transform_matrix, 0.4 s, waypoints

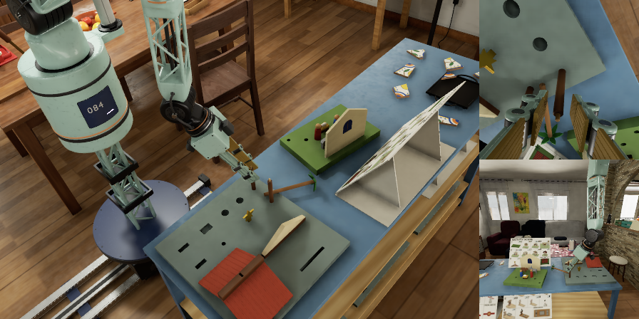R 680 186 110, 33 35 -88, -74 68 0, 37. Camera 1349 -369 1064, -55 43 -72, 70 71 -11
matrix: -0.591 -0.736 0.329 0.680 -0.645 0.677 0.355 0.186 -0.484 -0.003 -0.875 0.110; gripper: 0.037

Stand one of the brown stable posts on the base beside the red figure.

matrix: -0.589 -0.739 0.328 0.680 -0.647 0.674 0.358 0.186 -0.485 -0.001 -0.875 0.110; gripper: 0.000
